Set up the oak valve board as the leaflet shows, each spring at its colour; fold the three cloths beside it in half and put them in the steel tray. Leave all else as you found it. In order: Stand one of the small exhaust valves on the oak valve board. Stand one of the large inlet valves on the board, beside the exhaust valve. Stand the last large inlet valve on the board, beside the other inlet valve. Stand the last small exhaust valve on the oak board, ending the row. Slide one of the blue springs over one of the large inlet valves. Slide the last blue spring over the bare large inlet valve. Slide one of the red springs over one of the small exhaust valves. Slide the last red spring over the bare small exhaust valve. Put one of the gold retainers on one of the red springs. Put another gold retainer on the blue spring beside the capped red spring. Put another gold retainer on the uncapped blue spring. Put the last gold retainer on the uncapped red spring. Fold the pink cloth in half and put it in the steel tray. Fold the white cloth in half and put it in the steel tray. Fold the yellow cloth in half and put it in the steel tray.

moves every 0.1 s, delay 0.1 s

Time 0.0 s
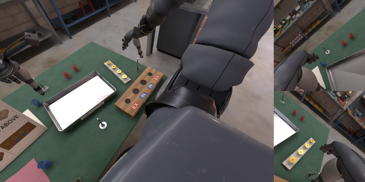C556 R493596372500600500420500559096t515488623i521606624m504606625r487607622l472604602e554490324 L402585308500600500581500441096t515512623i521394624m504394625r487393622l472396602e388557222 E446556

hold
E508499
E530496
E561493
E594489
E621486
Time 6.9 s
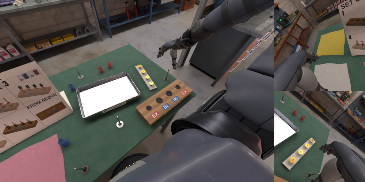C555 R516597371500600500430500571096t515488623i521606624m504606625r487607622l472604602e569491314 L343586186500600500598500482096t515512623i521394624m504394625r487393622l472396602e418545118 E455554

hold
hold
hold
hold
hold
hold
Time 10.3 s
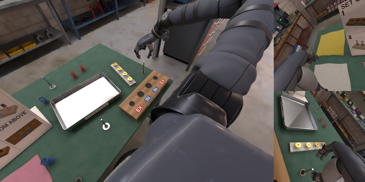C555 R510610385500600500400500501040t515519624i523575625m506574625r490541566l478539560e581528335 L348586171500600500600500491096t515512623i521394624m504394625r487393622l472396602e429544111 E450555

R503505505500492500500e502518505
R502503503500494500500
R501502502
R501501501500499500500
hold
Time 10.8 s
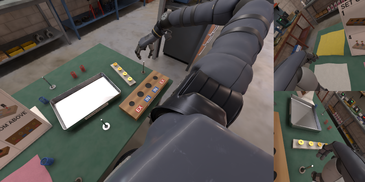C555 R511612387500600500400500491040t515519624i523575625m506574625r490541566l478539560e581533336 L348586171500600500600500491096t515512623i521394624m504394625r487393622l472396602e429544111 E450555

hold
R499503500t500503500i500497500m500497500
R499506500t500505500i500495500m500495500
R500510500
R500514500t500504500i500496500m500496500
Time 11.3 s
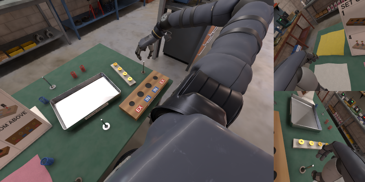C555 R511614387500600500400500491032t515523624i523570625m506570625r490541566l478539560e581535337 L348586171500600500600500491096t515512623i521394624m504394625r487393622l472396602e429544111 E450555

R500515500t501509498i500495499m500495498r500500499l501500499
R500514500t500501500i500499500m500499500r500499500l501500500
R499514500t500509498i500495499m500495499r500500499l500500499
R500514500t499496501i500502501m500502501r500500501l500500501
R500511500t499497501i500501501
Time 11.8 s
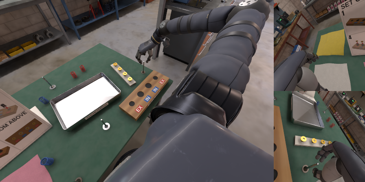C555 R511622387500600500400500491020t515530623i523566625m506565624r490540566l479539559e581541339 L348586171500600500600500491096t515512623i521394624m504394625r487393622l472396602e429544111 E450555

R500507500
Ri500501500
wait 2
Rt500505500i500494500m500495500
Ri500494500
Rt500505500i500494500m500495500
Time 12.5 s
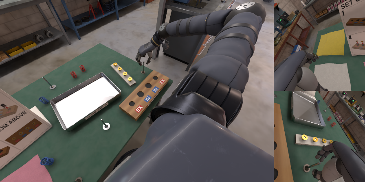C555 R511624387500600500400500491024t515527624i524566626m506566625r490540567l479539560e581542339 L348586171500600500600500491096t515512623i521394624m504394625r487393622l472396602e429544111 E450555

Rt500504500i500494500m500495500
Rt500504500i500494500m500495500
Rt500504500i500494500m500495500
Rt500505500i500494500m500495500
Rt500505500i500494500m500495500
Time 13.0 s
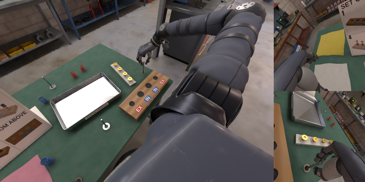C555 R511624387500600500400500491009t515534624i524557626m506559625r490540567l479539560e581542339 L348586171500600500600500491096t515512623i521394624m504394625r487393622l472396602e429544111 E450555

Rt500505500i500494500m500495500
Rt500505500m500495500
Rt500505500m500496500
Rt500503499i499496499m500499499r500500499l500500499
Rt501509496i498494497m500497497r500500497l500500498
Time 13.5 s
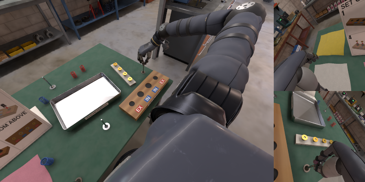C555 R511624387500600500400500491000t515539625i524551626m506552626r490540567l479539560e581542339 L348586171500600500600500491096t515512623i521394624m504394625r487393622l472396602e429544111 E450555

Rt502515493i497491496m500494495l501500497
Rt502516493i498492496m500493496r500500497
Rr500500497l501501497
Rt503510497i500497499m499496499r500500497
Rt503507498i499499500m499497500r500500497l500500498
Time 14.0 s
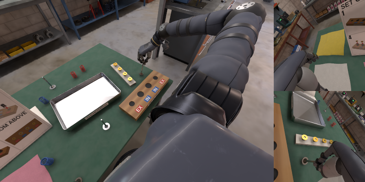C555 R511624387500600500400500491000t513544622i523544624m506550623r490540562l479540556e581542339 L348586171500600500600500491096t515512623i521394624m504394625r487393622l472396602e429544111 E450555

Rt503505499i500501500m500498500r500500497l500500498
Rt503508497i499499499m500496498l500500498
Rt503510497r500501497l500501498
Rt503512496i499497498m500494497l500501498
Rt503513495l500501498
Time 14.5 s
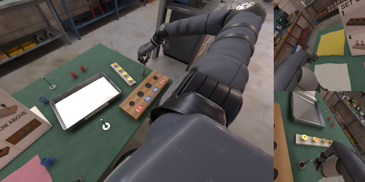C555 R511624387500600500400500491000t513543623i523546624m506551624r490541558l479540553e581542339 L348586171500600500600500491096t515512623i521394624m504394625r487393622l472396602e429544111 E450555

Rt503514495i498496498m499493497r500501498
Rt503513495i499497498m499493497l500501499
Rt502505498i500501500m499497499r500501498l500501498
Rt502500500i502503501m500499500r499502499l500501500
Ri501504501m499500500r499500502l501499502
Rt501501499i501503501r500499504l501499504
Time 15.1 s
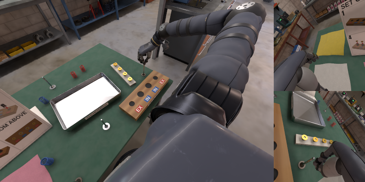C555 R511624387500600500400500491000t513542624i523547624m506551625r490543556l478542551e581542339 L348586171500600500600500491096t515512623i521394624m504394625r487393622l472396602e429544111 E450555

Ri501503501r500499504l501499503
Rl500499502
Rt501500500i502506502m500499499r500500501l501500501
Rt501489502i503517504m500494492
Rt499469504i501536504m499488475r500500502l500500501
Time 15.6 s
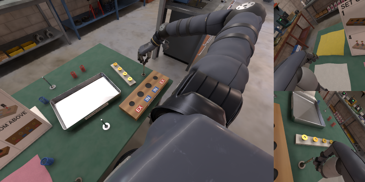C555 R511624387500600500400500491000t514540623i525553627m505550623r490542560l479541554e581542339 L348586171500600500600500491096t515512623i521394624m504394625r487393622l472396602e429544111 E450555

Rt498461503i494547500m500491460l500500502
Rt500457498i493538497m501499463r500500502l500500503
Rt502472496i495524496m501503478r500500502l500500502
Rt502483496i495514496m501502492r500500502l500500502
Rm500501496r500500502
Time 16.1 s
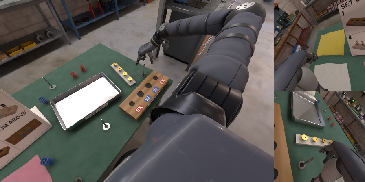C555 R511624387500600500400500491067t514490624i519602625m506542578r490541563l478540557e581542339 L348586171500600500600500491096t515512623i521394624m504394625r487393622l472396602e429544111 E450555

Rm500501496r500500502
Rt501500500i498502499l500499501
R500500499t501508501i499491501r500499502l500499501
R500500497t500513501i499488501
R500500496t500515501i500488500
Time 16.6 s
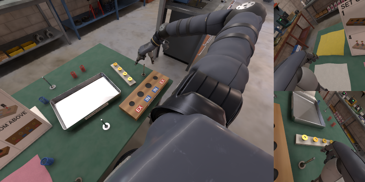C555 R511624386500600500400500491060t515495624i515596627m506544574r490541566l478539559e581541339 L348586171500600500600500491096t515512623i521394624m504394625r487393622l472396602e429544111 E450555

R500500495t500514501i500494499
R500500493t500513500i500492499
R500500492t500512500i500488500
R500500493t500510500i500488500
R500500493501500499500t500510500i500488500
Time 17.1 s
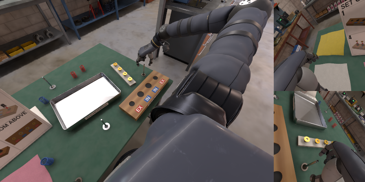C555 R511624383500600500400500491033t515514624i515580625m506544574r490540566l478539559e581538338 L348586171500600500600500491096t515512623i521394624m504394625r487393622l472396602e429544111 E450555

R501500494t500509500i500488500
R500500496500500500500t500508500i500488500
R500499498t500509500i500495500
Rt500503500i500495500
R500500500t500504500
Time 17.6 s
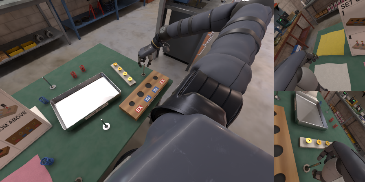C555 R511624381500600501400500491014t515526625i516567626m506543574r490540566l478539559e581535337 L348586171500600500600500491096t515512623i521394624m504394625r487393622l472396602e429544111 E450555

Rt500502499i500496499
Rt501509498i501491498m501500498r500500498l501500499
Rt500503499i500497499m501500500r500500499l501500500
Rt500507498i500493498m500500499r500500498l501500499
Rt499497501i499504501m500500501r500500501l500500501
hold
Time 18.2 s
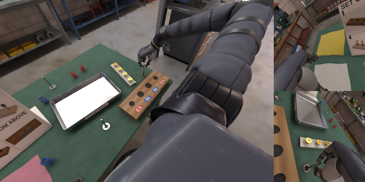C555 R511624381500600501400500491005t515532623i516561624m506543573r490540565l479539559e581536337 L348586171500600500600500491096t515512623i521394624m504394625r487393622l472396602e429544111 E450555

Rm500500501
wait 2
Rt500505500i500496500
hold
Rt500505500i500496500
Rt500504500i500495500
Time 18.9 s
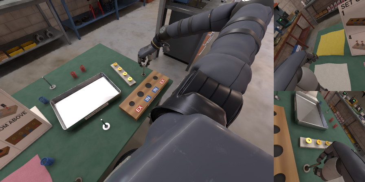C555 R511624381500600501400500491002t515534624i516560625m506543574r490540566l479539559e581536337 L348586171500600500600500491096t515512623i521394624m504394625r487393622l472396602e429544111 E450555

Rt500504500
Rt500504500i501495500
Rt500504500i501495500
Rt500501499i500497499
Rt501506498i501494497m500500498r500500498l500500499
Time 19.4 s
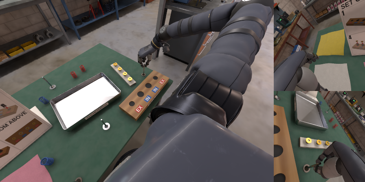C555 R511624381500600501400500491000t515537625i516556626m506543574r490540566l479539559e581536337 L348586171500600500600500491096t515512623i521394624m504394625r487393622l472396602e429544111 E450555

Rt501507497i501493497m500500497r500500497l500500497
Rt501508498m500500497l501500497
Rm500500497r500500497
Ri501493498m500500497r500500497l501501498
Rm500500497l500500498
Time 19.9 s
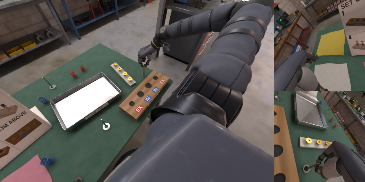C555 R511624381500600501400500491000t515538624i516556625m506544570r490540562l479540556e581536337 L348586171500600500600500491096t515512623i521394624m504394625r487393622l472396602e429544111 E450555

Rm500500497r500500497l500500498
Rm500500497l500500498
hold
Rm500501498r500501498l500501498
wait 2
R500496500m500500499r499501499
R500492500
